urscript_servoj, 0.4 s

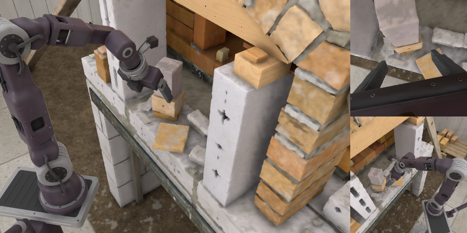R joints -37 -5 20 119 15 37 -24, 307 290 149, 16 47 -87, 95 -31 0, 99. Camera 495 -465 742, -12 74 -66, 99 16 1
servoj([-0.6471, -0.0863, 0.3419, 2.0840, 0.2596, 0.6447, -0.4267])
rq_move(26)

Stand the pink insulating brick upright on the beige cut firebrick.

servoj([-0.6371, -0.1461, 0.3061, 2.1193, 0.3013, 0.6907, -0.4889])
